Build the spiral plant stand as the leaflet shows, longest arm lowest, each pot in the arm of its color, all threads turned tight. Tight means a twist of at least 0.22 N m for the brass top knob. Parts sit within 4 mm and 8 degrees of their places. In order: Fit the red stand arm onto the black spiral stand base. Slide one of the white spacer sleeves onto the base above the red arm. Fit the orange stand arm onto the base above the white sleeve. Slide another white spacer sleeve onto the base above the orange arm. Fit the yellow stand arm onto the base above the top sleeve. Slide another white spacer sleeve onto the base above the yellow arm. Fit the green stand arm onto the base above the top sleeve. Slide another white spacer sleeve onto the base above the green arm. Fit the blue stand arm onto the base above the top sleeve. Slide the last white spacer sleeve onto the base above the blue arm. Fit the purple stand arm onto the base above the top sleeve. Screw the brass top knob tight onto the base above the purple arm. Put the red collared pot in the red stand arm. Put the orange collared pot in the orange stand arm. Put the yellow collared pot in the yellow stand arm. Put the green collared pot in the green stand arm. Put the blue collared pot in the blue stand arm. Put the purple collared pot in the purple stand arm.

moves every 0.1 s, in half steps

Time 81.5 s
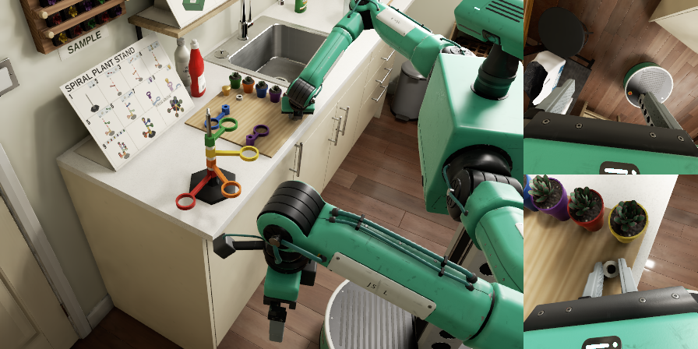C543 R542740583501583556600500500024e598653614 L520662346501600500518500598110e604625309

R500464500
R494432494500494500500
R484406480500484500500e506458500
R466394459500466500500e495450493
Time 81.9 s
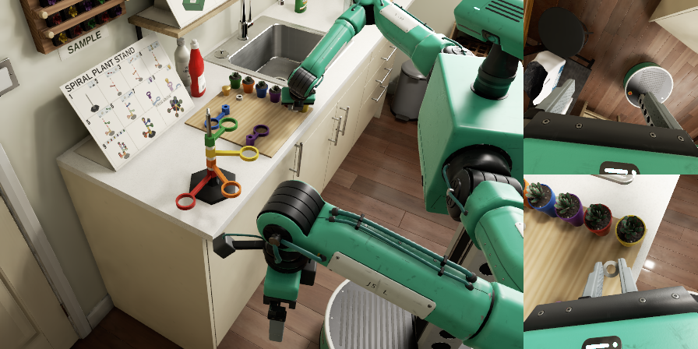C543 R541730582499583556600500503024e600647615 L520662346501600500518500598110e604625309

R450396441500452500500e481450483
R438408426500440500500e472452476
R430418416501434502500e470456475
R427420413501430502500e472460474
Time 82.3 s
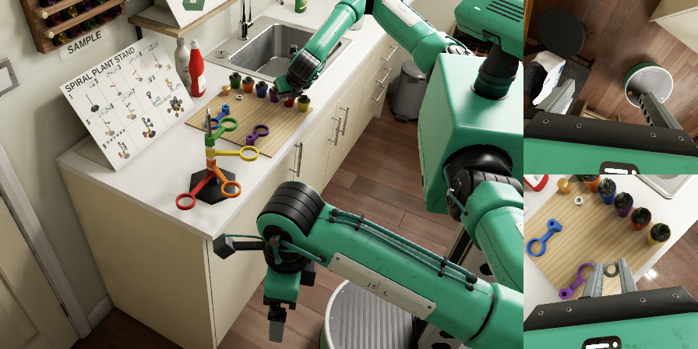C543 R527707566475583550589499545024e595637611 L520663346501600500518500598110e604625309

R429418413500428500500e477460476
R434416415498430501500e484464478
R437410416498430501500e489464481
R440406421498430501500e491468482
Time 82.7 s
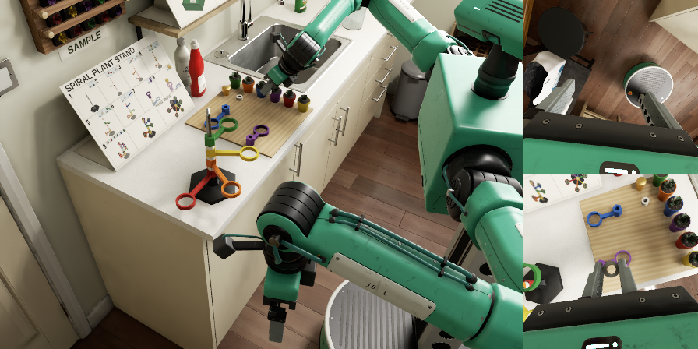C543 R512689548454583531555499583024e591629606 L520663346501600500518500598110e604625309

R443404423498432501500e490470482
R442404421499430503500e484476480
R440410415501426502500e476482474
R438426407500418500500e463496468
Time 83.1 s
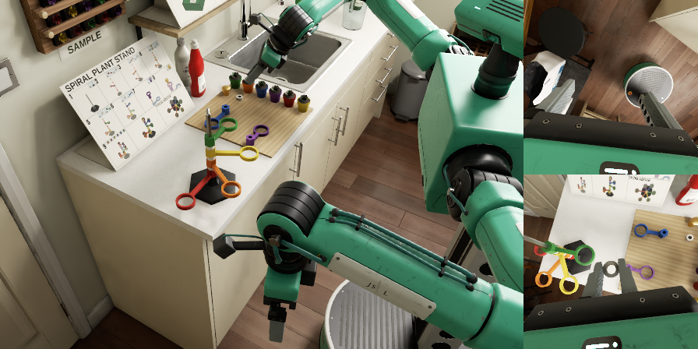C543 R499670531445583504507500600024e588623601 L520662346501600500518500598110e604625309

R432444397498412501500e445510458
R428468392498408501500e429528449
R427490390499406503500e419542438
R434510396499410503500
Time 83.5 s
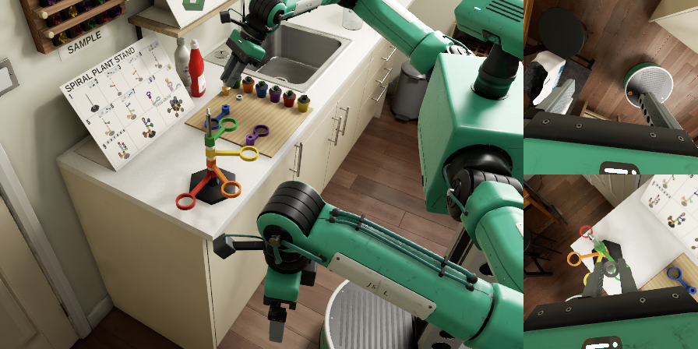C543 R483662508454583469444500583024e574627591 L520662346501600500518500598110e604625309

R444518407498420501500
R462518433498442501500
R477512459498464501500
R492506484501482502500
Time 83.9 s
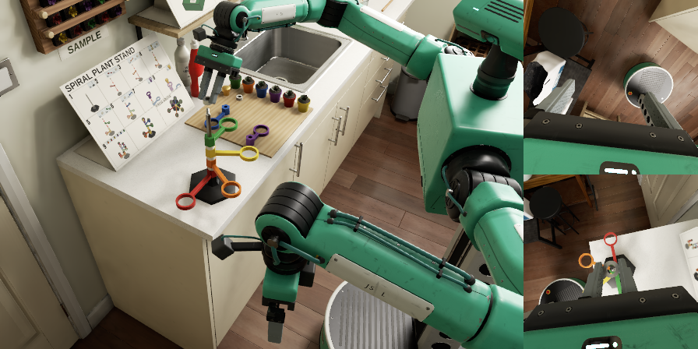C543 R473665493472583452414501551024e561636577 L519663346501600500518500598110e604625309

hold
hold
hold
hold
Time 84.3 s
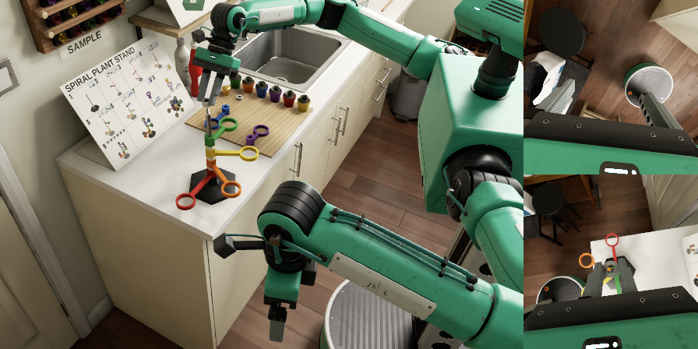C543 R473666492473583451412500548024e560636576 L520662346501600500518500598110e604625309

hold
R503504503
R505512502
R503518503
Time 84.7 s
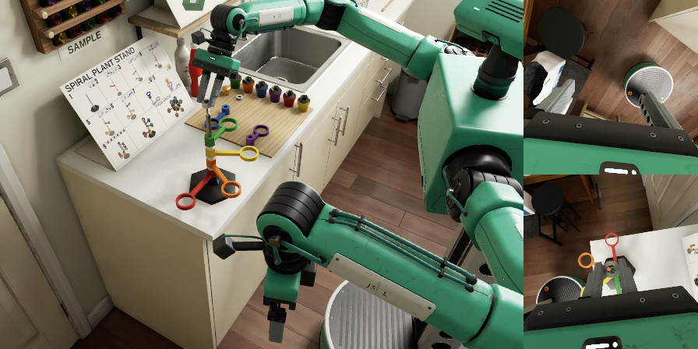C543 R473667492473583451413500548024e560637577 L520662346501600500518500598110e604625309

R503520503
R503528503
R503542503
R503562503
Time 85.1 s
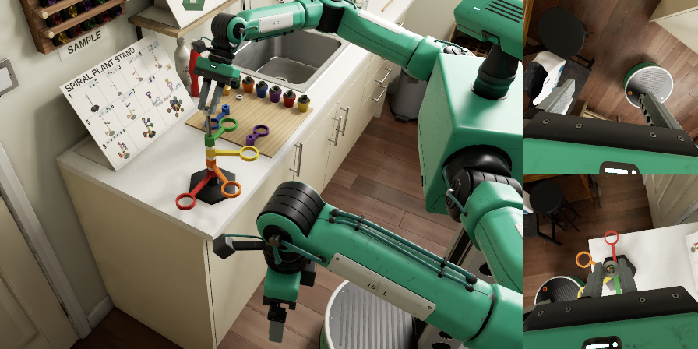C543 R473674492473583451413500548024e560640578 L520662346501600500518500598110e604625309

R503574501
R502576499
R502564499
R502546499
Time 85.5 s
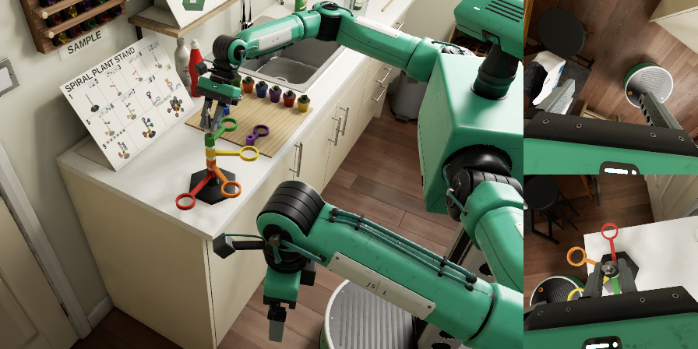C543 R473689493473583451413500549023e560648579 L520662346501600500518500598110e604625309

R503528501
R503512501
hold
hold
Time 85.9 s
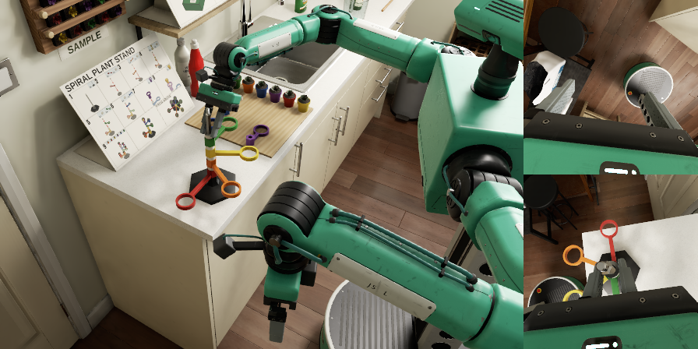C543 R473692493473583451413500549023e560650580 L520662346501600500518500598110e604625309

hold
R503498501500500500500
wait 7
R503498501500500500516
hold
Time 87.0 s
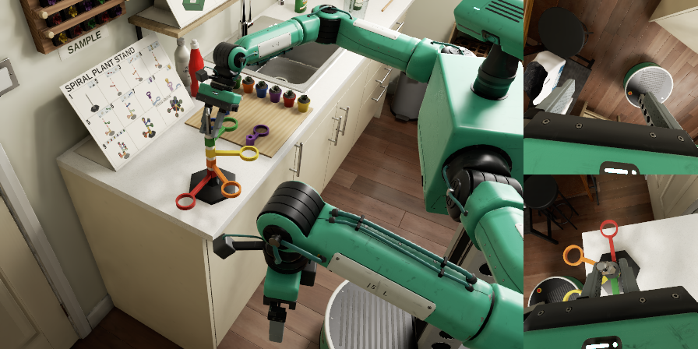C543 R473692493473583451413500549037e560650580 L520662346501600500518500598110e604625309

hold
hold
R504496505
R508488512
R513480525504496499500
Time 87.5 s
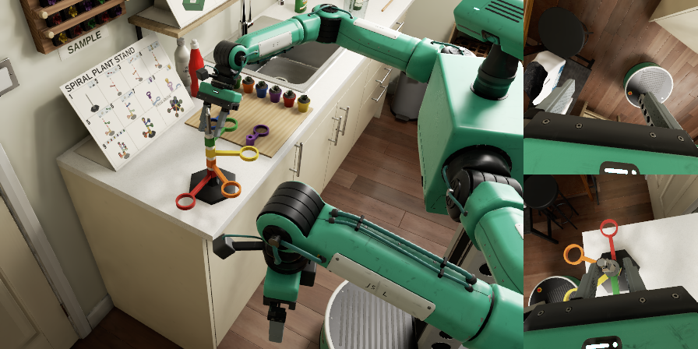C543 R474691494473583451412500548039e560649580 L520663346501600500518500598110e604625309

R523472553513488493500
R532470584526478489509
R536482608537466485500
R531500623541462485500
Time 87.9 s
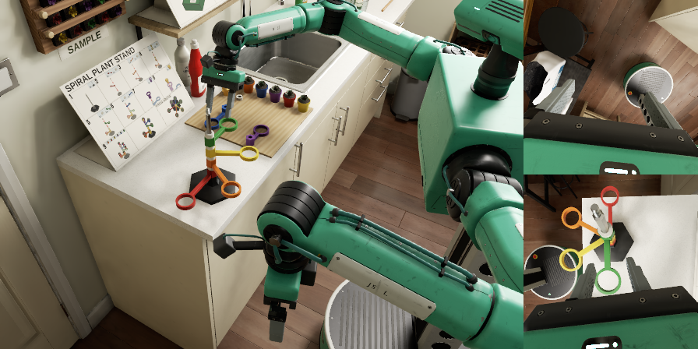C543 R479687509486592463406500535048e563644583 L520662346501600500518500598110e604625309

R520522629537470489500
R506538625525480493500
R495552618513488495500e517516524
R491558611508494497500
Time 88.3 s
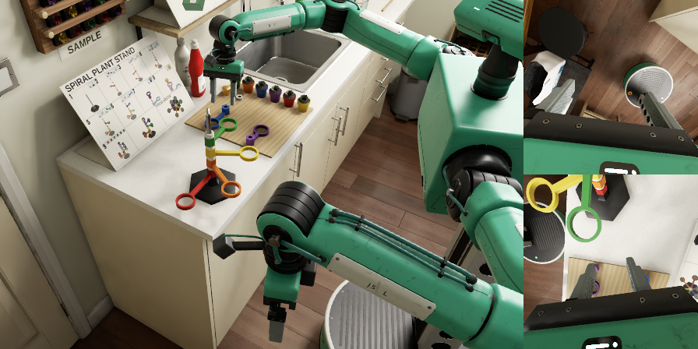C543 R481696537497598479402501518048e567644588 L520662346501600500518500598110e604625309

R490562610506496500500
R490564605506494500500
R492566609508494499500
R493566606513492500500
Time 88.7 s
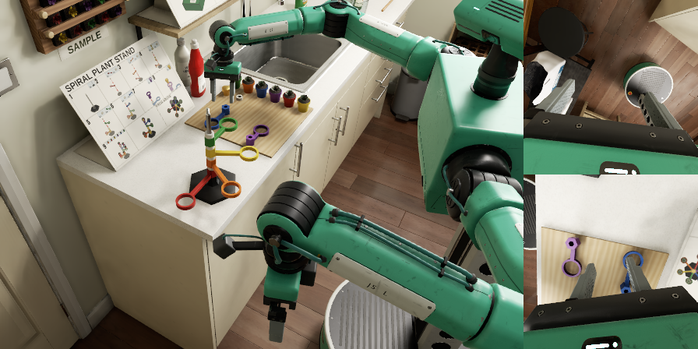C543 R479710560499599484401501514048e570651593 L520662346501600500518500598110e604625309

R497568607515490499500
R499568604515488499500
R501564599517486500500
R500556585517488500500
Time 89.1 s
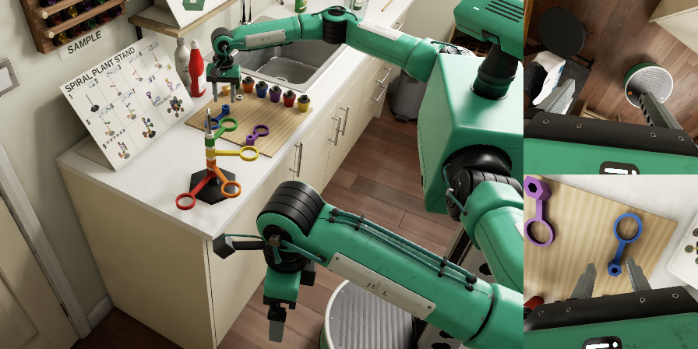C543 R479724581500600495400501505048e571657594 L520662346501600500518500598110e604625309

R502538559511492500500
R502522535506494500500
R502508516
hold
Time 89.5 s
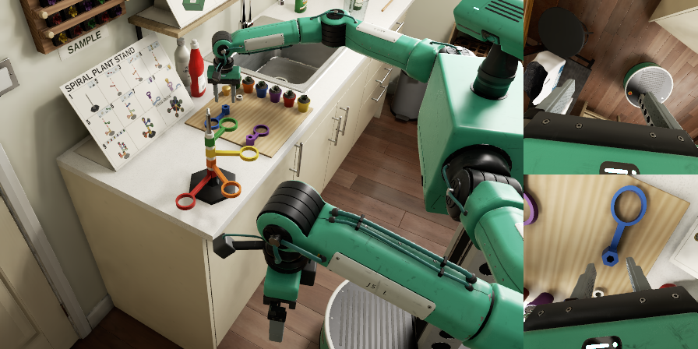C543 R479728588501600500400501501048e571659594 L520662346501600500518500598110e604625309

R503498501501500502500
hold
hold
R504506499
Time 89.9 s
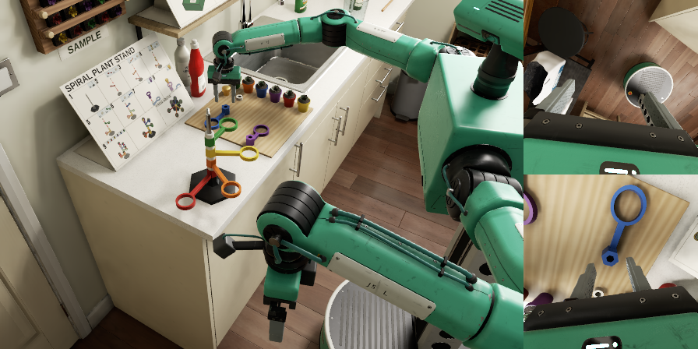C543 R479728588500600500400500501048e571659594 L520662346501600500518500598110e604625309

R504518499
R503534501
R503544501
R503540501
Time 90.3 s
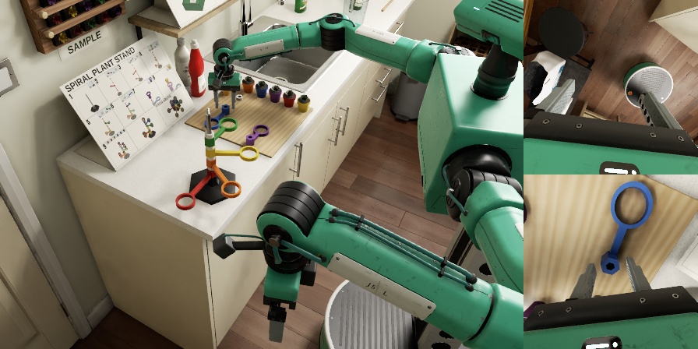C543 R479736588500600500400500501048e570662593 L520662346501600500518500598110e604625309

R503526501
R503512501
hold
hold
R503498501500500500460
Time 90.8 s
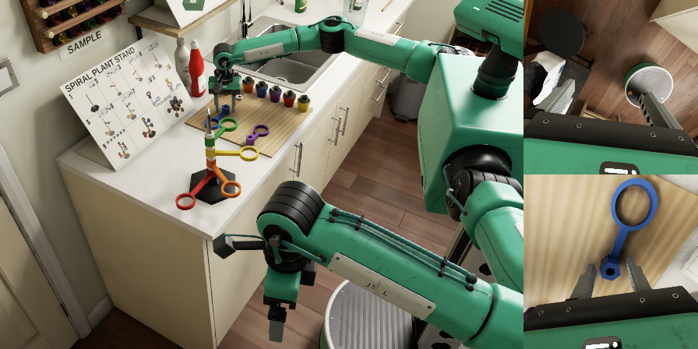C543 R479739588500600500400500501048e570664593 L520662346501600500518500598110e604625309

R503498501500500500460
R503498501500500500460
R503498501500500500472
R503494501
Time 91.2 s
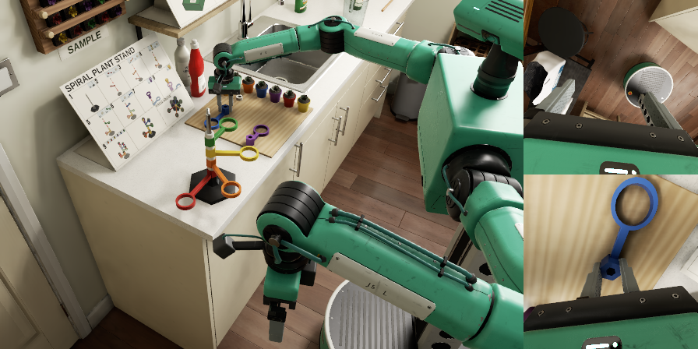C543 R479739588500600500400500501027e570664593 L520662346501600500518500598110e604625309

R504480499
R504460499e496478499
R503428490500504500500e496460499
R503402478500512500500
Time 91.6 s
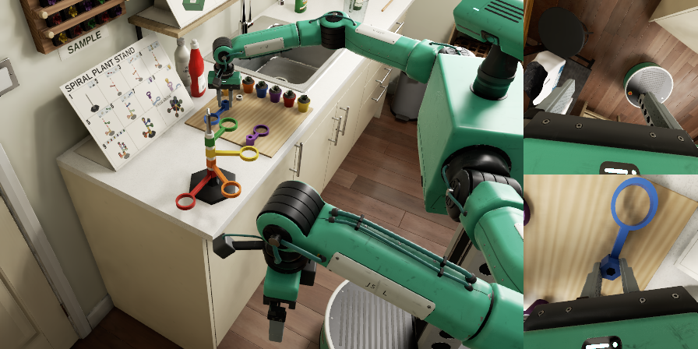C543 R479731587500600500400500502027e570659594 L520662346501600500518500598110e604625309

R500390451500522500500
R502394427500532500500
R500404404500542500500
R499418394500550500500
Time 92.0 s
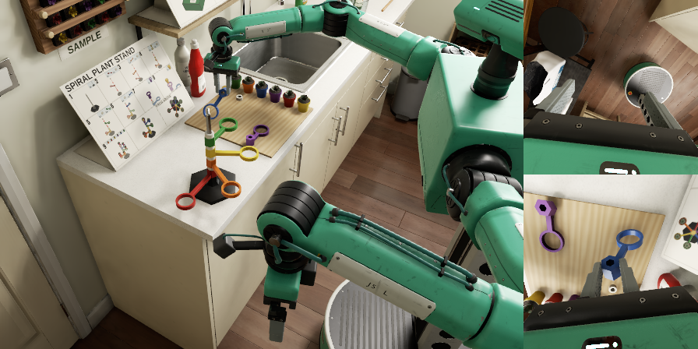C543 R478709573500600500403500525027e570648592 L520662346501600500518500598110e604625309

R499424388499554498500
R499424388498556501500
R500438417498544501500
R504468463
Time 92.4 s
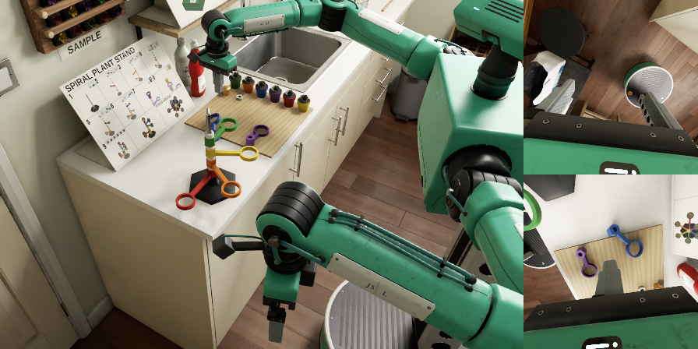C543 R477694551500600500418500558000e564641584 L520663346501600500518500598110e604625309

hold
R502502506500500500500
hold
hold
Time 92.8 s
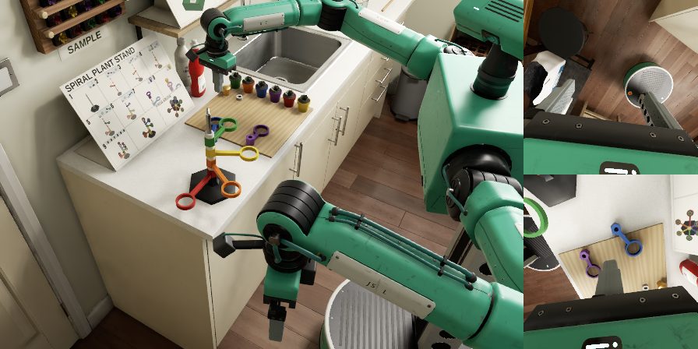C543 R477693550500600500420500560000e564640583 L520662346501600500518500598110e604625309

R499510503491492505532
R494528506481484513500
R488558515462470520500
R481580519445456526500
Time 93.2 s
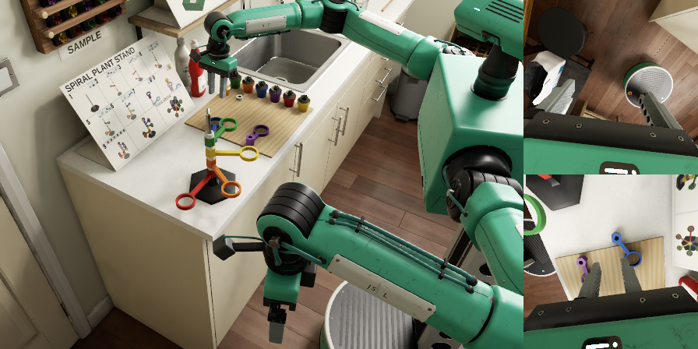C543 R475700551493599486413501549032e567647589 L520663346501600500518500598110e604625309

R480596522437452526500
R482598521436452523500
R487596517441458514500
R489586512452464508500
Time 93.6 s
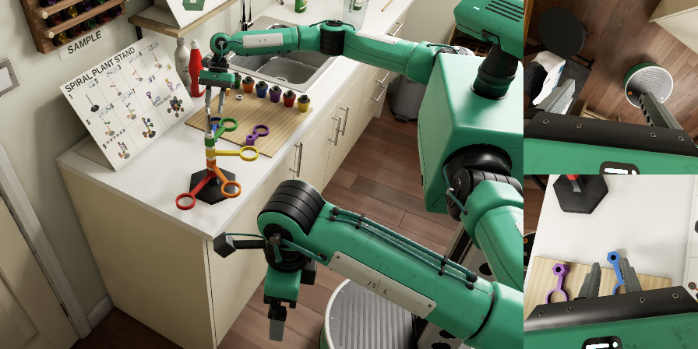C543 R471718555490583446402501520032e569670591 L520662346501600500518500598110e604625309

R496564508470476506500
R501542504484488503500
R506518504
hold
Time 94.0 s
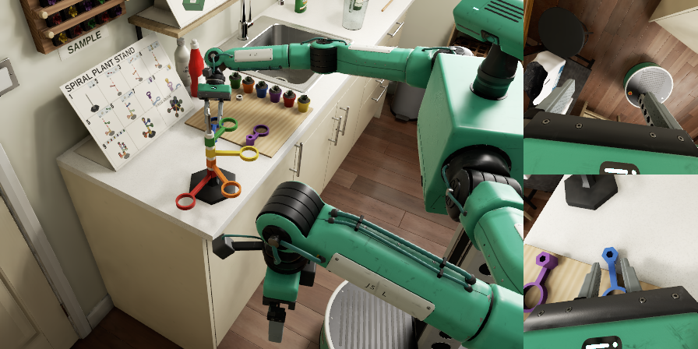C543 R470731556497570429400501505032e564678582 L520662346501600500518500598110e604626309

hold
R502498499
hold
R503500501
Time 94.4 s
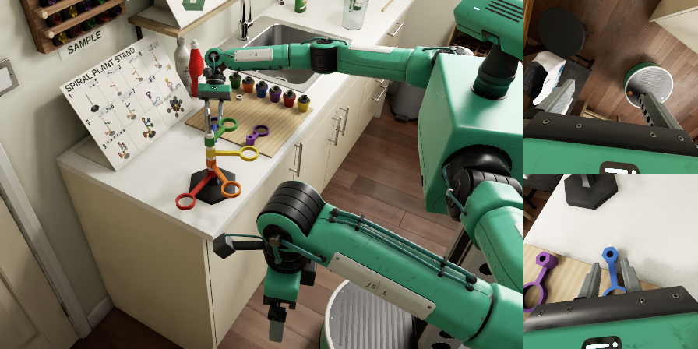C543 R470731556496571429400500505032e563678581 L520662346501600500518500598110e604625309

R503516501
R503532501
R503540501
R503538501
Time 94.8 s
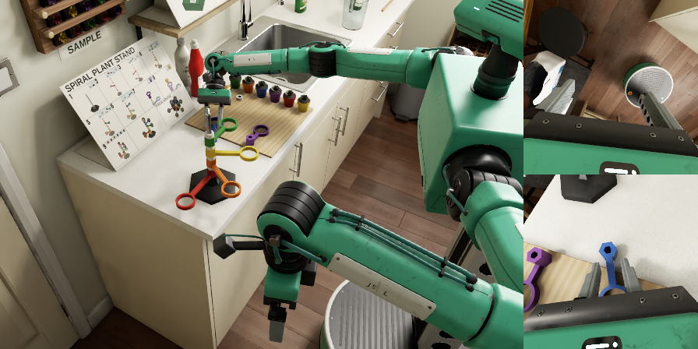C543 R470735557497571429400500505032e562680578 L520662346501600500518500598110e604625309

R504522501
hold
hold
R504498501
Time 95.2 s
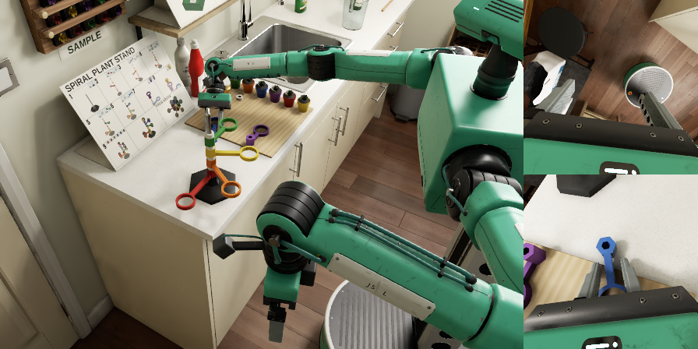C543 R470739557496571429400500505032e561682577 L520662346501600500518500598110e604625309

hold
hold
hold
hold
R506496500
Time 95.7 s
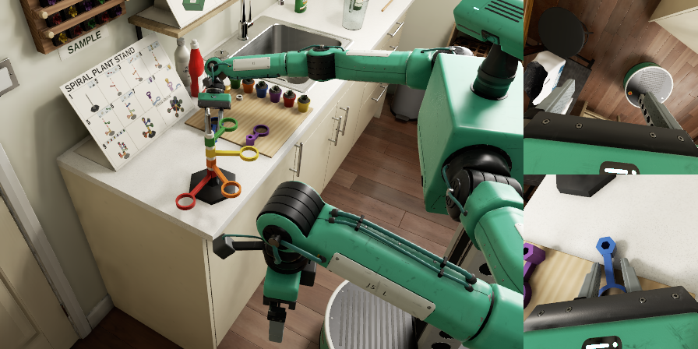C543 R470740557496571429400500505032e561682576 L520662346501600500518500598110e604625309

hold
hold
hold
R504498501500500500468
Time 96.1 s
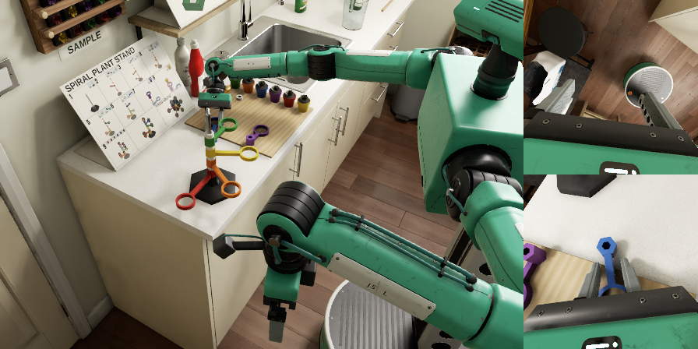C543 R470739557496571429400500505032e562682577 L520662346501600500518500598110e604625309

hold
hold
hold
hold
hold
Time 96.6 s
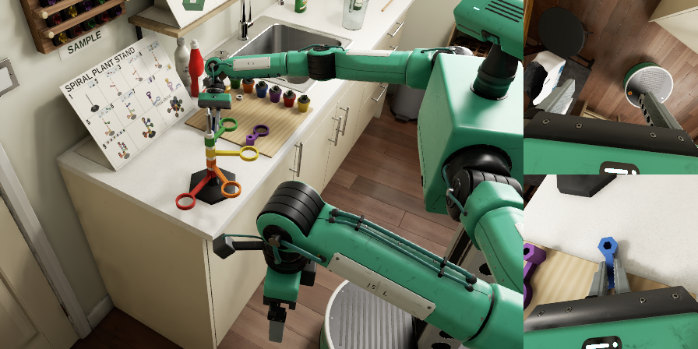C543 R470739557497571429400501505011e562682577 L520662346501600500518500598110e604625309

R504490501
R505474502
R508458506506502500500
R513448508519506500500
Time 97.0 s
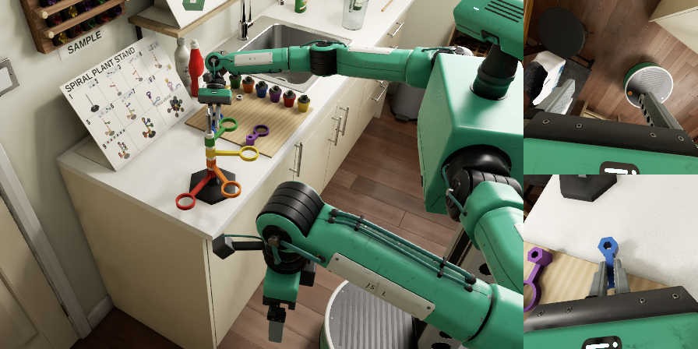C543 R470734557496573432400501507011e563680581 L520663346501600500518500598110e604625309

R522448515539512497500
R532456525561518493500
R539464533579524489500
R544472535590528483500e496404506
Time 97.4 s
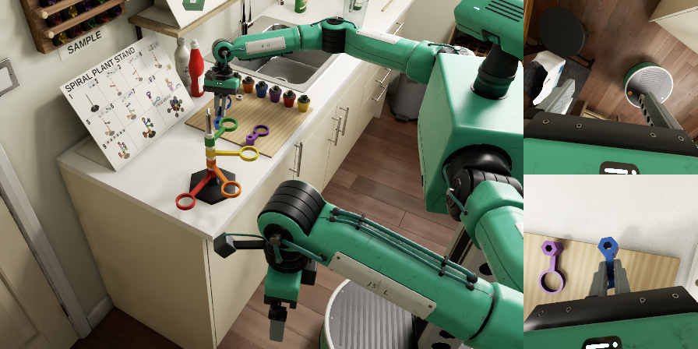C543 R477726563495596474402501521011e571665594 L520662346501600500518500598110e604625309

R547478538594530478500
R548486540596530471500
R546494541592530466500
R546498539589530462500
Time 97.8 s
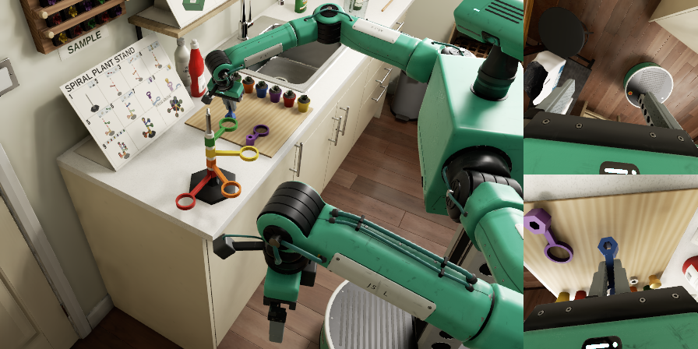C543 R487723571518591538410500543011e563651584 L520663346501600500518500598110e604625309

R541500532577526465500
R533506522559520469500
R522512514537512478500
R515522507518506490500
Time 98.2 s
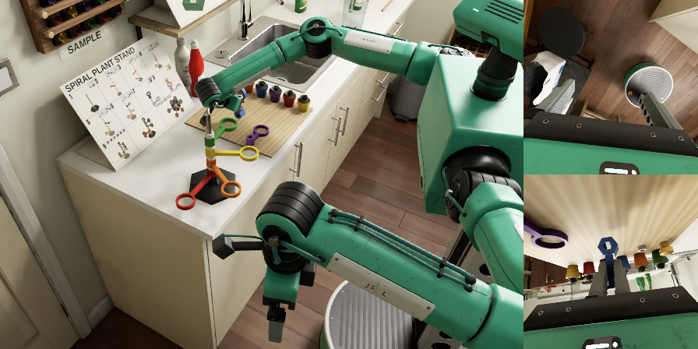C543 R492725575540565564416499554011e553655568 L520663346501600500518500598110e604625309

R508522504505502496500
hold
hold
hold
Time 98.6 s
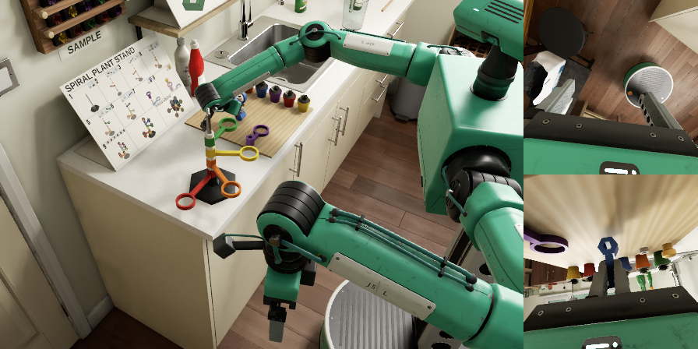C543 R492728575541564565416500554011e553658566 L520662346501600500518500598110e604626309

hold
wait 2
R501500504
hold
R503500501
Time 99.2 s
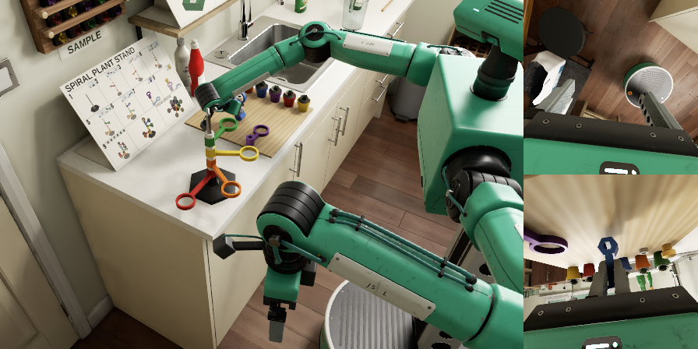C543 R492728575541564565416500554011e552658566 L520662346501600500518500598110e604626309

hold
hold
R503504501
R503510501
R503510501
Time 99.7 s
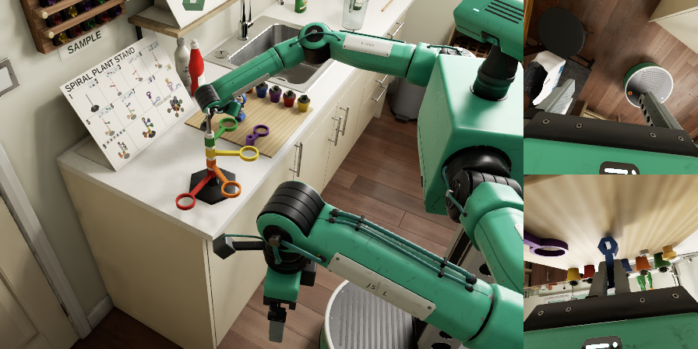C543 R492729575541564565416500554011e552659566 L520662346501600500518500598110e604626309

R503508501
hold
R505500502
hold
